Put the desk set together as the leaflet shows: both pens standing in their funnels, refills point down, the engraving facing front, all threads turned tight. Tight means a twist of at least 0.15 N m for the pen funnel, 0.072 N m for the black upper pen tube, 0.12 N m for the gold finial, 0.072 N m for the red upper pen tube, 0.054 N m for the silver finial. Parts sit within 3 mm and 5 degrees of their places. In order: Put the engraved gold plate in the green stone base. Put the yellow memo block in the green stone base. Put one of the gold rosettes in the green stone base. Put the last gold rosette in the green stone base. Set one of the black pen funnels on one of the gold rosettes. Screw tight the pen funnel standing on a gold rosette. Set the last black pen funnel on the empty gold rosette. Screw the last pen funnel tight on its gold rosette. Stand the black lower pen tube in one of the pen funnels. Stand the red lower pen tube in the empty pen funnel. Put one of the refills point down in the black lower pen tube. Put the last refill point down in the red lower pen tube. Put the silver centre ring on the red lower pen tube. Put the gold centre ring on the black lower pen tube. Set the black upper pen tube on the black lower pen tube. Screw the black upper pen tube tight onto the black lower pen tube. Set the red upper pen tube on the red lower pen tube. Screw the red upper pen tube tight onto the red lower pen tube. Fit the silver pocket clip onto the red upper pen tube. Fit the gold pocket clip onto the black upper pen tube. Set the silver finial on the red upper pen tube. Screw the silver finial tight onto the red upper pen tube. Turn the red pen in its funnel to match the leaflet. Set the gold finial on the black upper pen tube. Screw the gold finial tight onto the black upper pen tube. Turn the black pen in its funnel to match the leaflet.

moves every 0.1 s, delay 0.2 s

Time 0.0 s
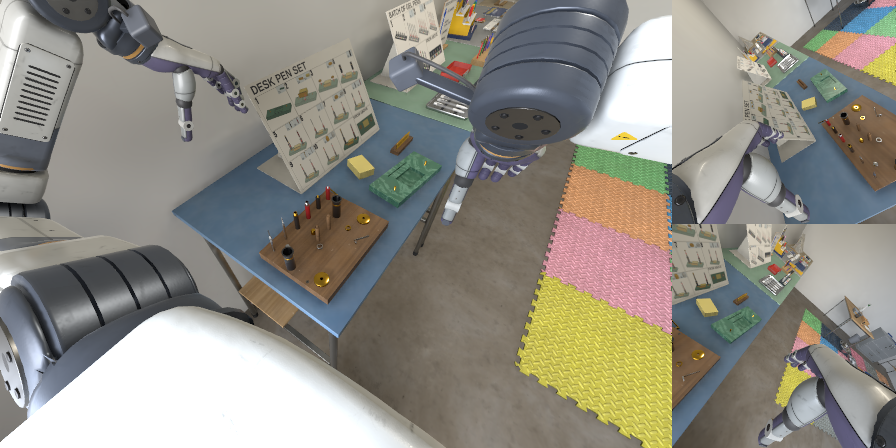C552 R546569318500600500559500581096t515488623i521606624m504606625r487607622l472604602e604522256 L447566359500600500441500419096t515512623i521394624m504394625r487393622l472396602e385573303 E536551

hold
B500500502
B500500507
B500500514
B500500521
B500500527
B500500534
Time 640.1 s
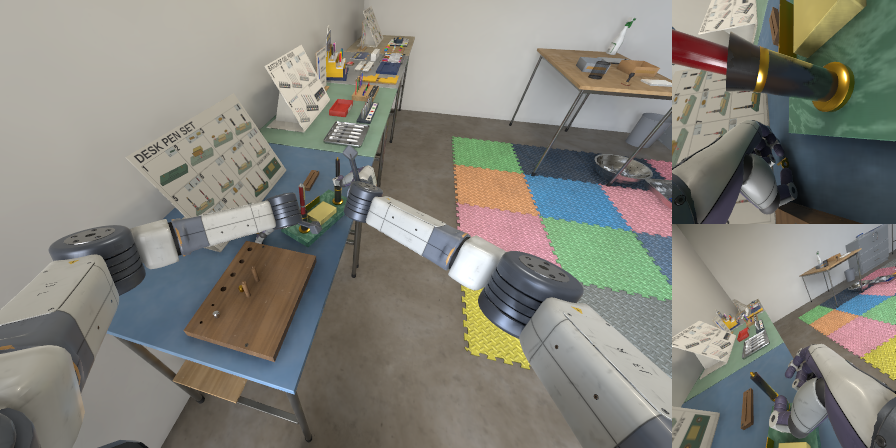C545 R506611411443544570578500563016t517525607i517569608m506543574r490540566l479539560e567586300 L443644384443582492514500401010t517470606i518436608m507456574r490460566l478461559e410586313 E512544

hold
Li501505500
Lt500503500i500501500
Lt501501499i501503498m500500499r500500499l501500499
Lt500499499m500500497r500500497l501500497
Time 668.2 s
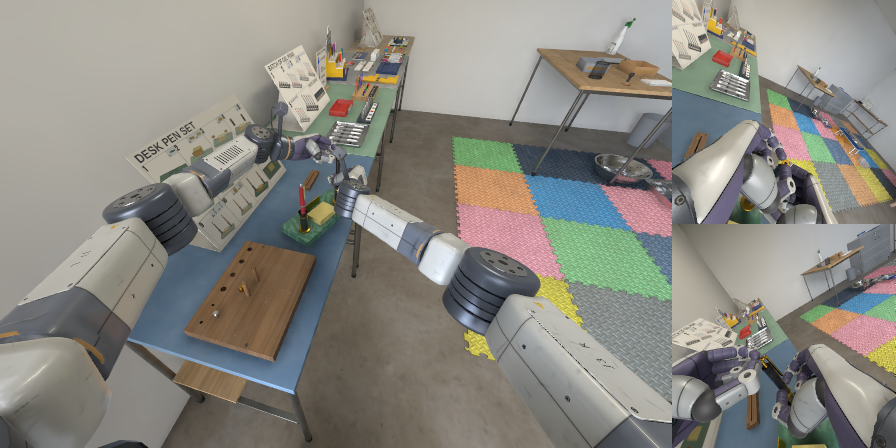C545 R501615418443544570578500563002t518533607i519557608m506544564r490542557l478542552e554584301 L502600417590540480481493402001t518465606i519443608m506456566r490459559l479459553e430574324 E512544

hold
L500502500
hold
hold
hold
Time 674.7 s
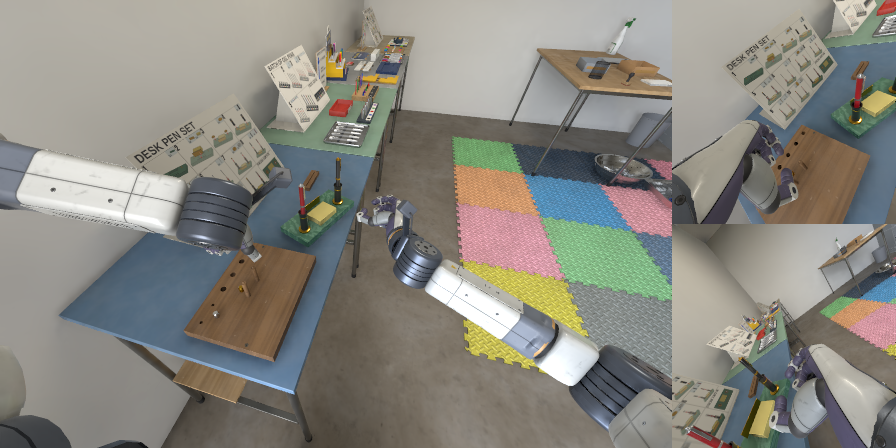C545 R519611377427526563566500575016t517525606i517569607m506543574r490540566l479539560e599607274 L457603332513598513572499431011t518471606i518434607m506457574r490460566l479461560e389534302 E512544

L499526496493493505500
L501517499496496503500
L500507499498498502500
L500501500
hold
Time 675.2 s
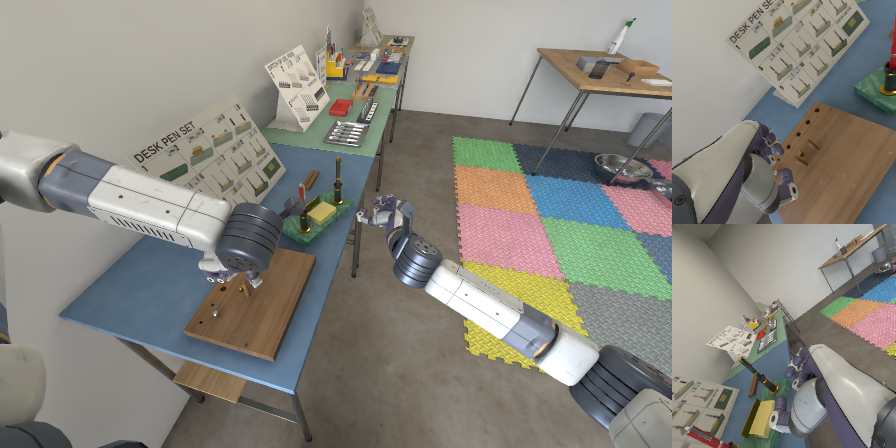C545 R519611377427526563566500575016t517525606i517569607m506543574r490540566l479539560e599607274 L455616327501600501581500442011t518471606i518434607m506457574r490460566l479461560e399538311 E512544

hold
B500500506
B500500521
B500500539
B500500550
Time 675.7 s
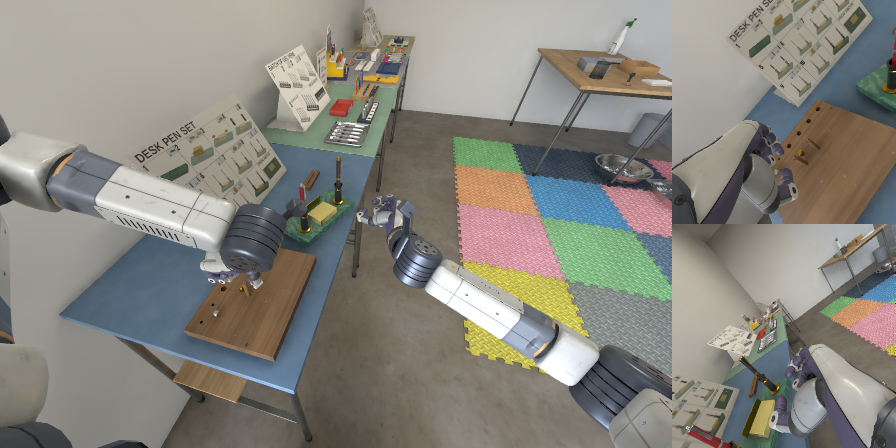C545 R519611377427526563566500575016t517525606i517569607m506543574r490540566l479539560e598607276 L455616327500600500582500442011t518471606i518434607m506457574r490460566l479461560e398538310 E512544

B500500550
B500500538
B500500520
hold
hold
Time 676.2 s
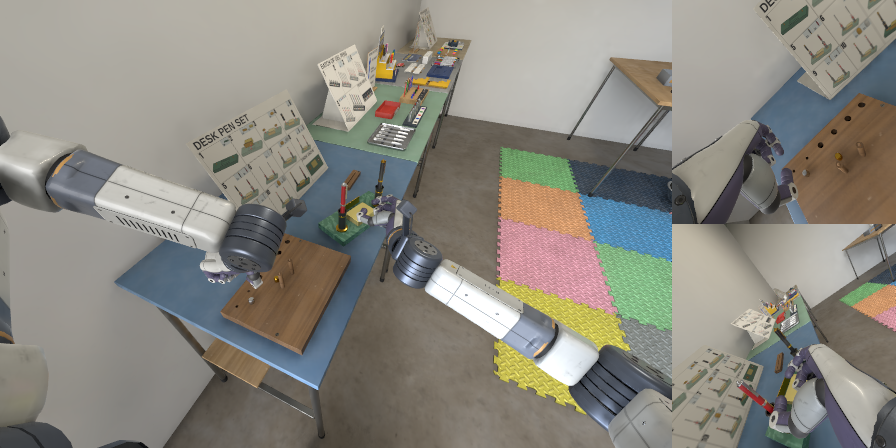C545 R519611377427526563566500575016t517525606i517569607m506543574r490540566l479539560e599607274 L455616327500600500582500442011t518471606i518434607m506457574r490460566l479461560e400538311 E512544

hold
hold
hold
R498500503498498498500 L500509500500498500500
R495500506497495496500 L500519500500497500500
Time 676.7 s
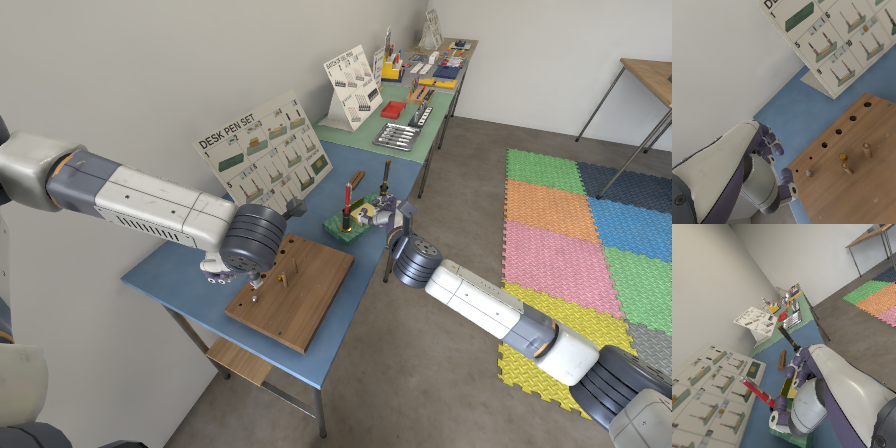C545 R519611377427526563566500575016t517525606i517569607m506543574r490540566l479539560e599607274 L455616327500600500582500442011t518471606i518434607m506457574r490460566l479461560e399538311 E512544

R493499509496493494500 L500525501500496500500
R492499510495492493500 L500525501500495500500
R493499510495492494500 L500521500500496500500
R494499508496493494500 L500515500500498500500
R495499506497495495500 L500508500
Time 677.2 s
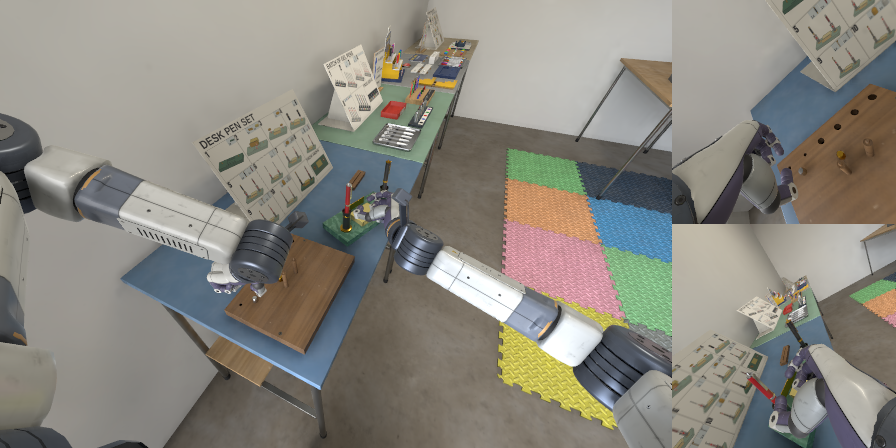C545 R515611380424537553557500582016t517525606i517569607m506543574r490540566l479539560e600597281 L455626327500600500585500448011t518471606i518434607m506457574r490460566l479461560e403545315 E512544

R496499504498496496500
hold
R500499501
hold
hold
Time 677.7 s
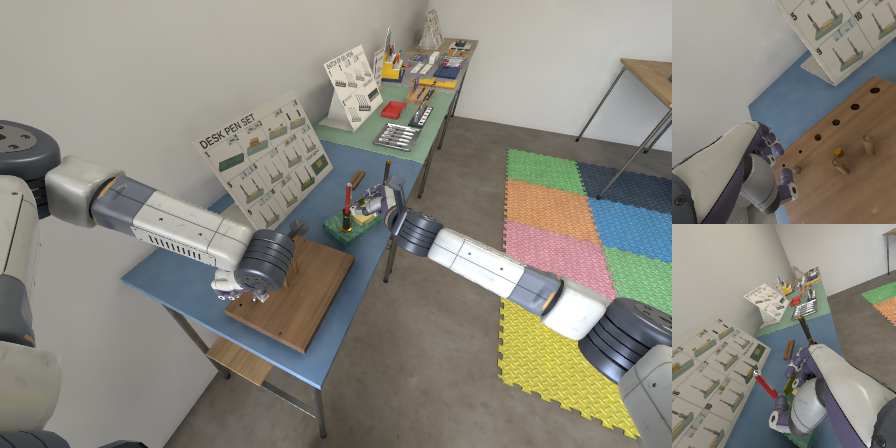C545 R513611383423544546551500586016t517525606i517569607m506543574r490540566l479539560e600592285 L455629327500600500586500449011t518471606i518434607m506457574r490460566l479461560e403546315 E512544

hold
L501504500500499500500e502499502
L501509499e503503503
L501511499e503506503
L501512500e502505503
L500511500e502506502
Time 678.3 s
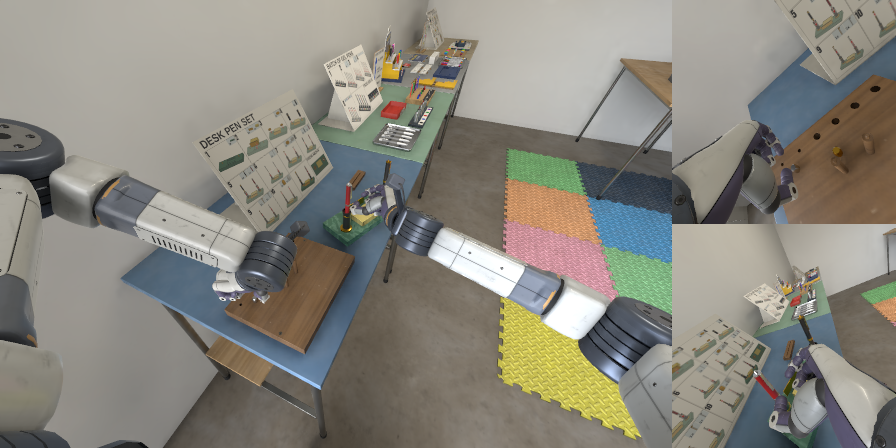C545 R513611383423544546551499586016t517525606i517569607m506543574r490540566l479539560e600592285 L455632327500600500586500449011t518471606i518434607m506457574r490460566l479461560e404548316 E512544

L500511500e501506502
R500500500 L500510500e502505502
L500508500e502502502
hold
hold
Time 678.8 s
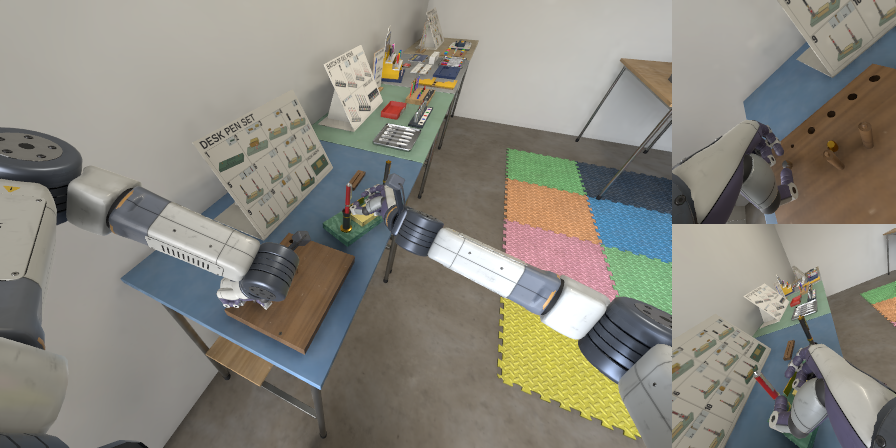C545 R513611383423544546551499586016t517525606i517569607m506543574r490540566l479539560e600592285 L455638327500600500586500449011t518471606i518434607m506457574r490460566l479461560e406550317 E512544

hold
Lt499496500i500505500
hold
hold
Li500505500
Lt500499500i500505500
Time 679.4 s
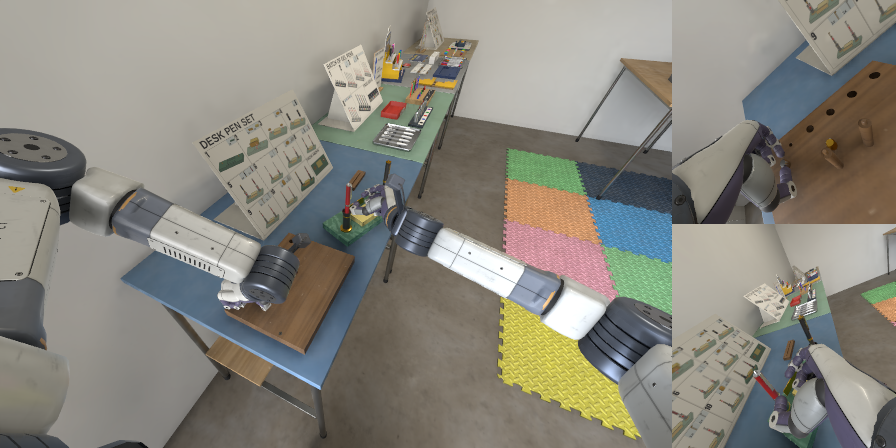C545 R513611383423544546551499586016t517525606i517569607m506543574r490540566l479539560e600592285 L455638327500600500586500449006t517468606i518438608m506457574r490460566l479461560e406550317 E512544

L500501500t500502501
Lt500504501i500505500
Lt501500500i500501499
Lt501496498i501503498m500500498r500499498l500500498
Lt501493497i501503497m500500497r500500497
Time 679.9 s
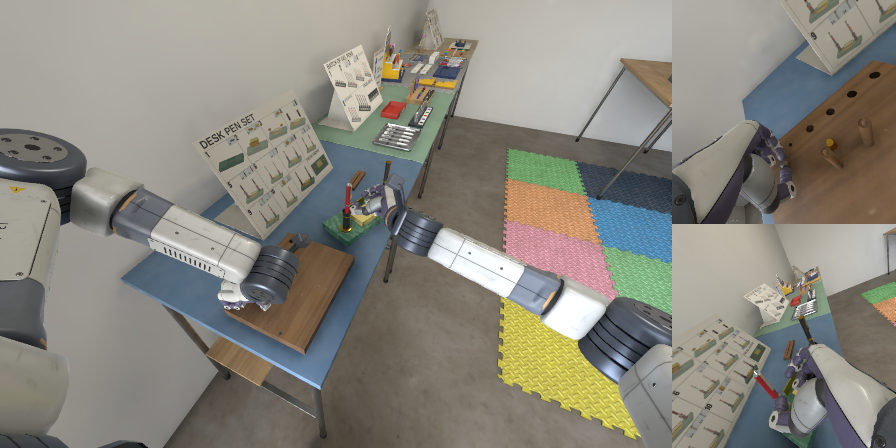C545 R513611383423544546551499586016t517525606i517569607m506543574r490540566l479539560e600592285 L455638327500600500586500449005t517470607i518444608m506457574r490460566l479461560e406550318 E512544

Lt500495498m500500497l501500497
Lt500495499i501505498m500500497r500500497
Lt500496499m500500497r500500497l501499497
Lm500500497
Li500506498m500500497r500500497l500500498
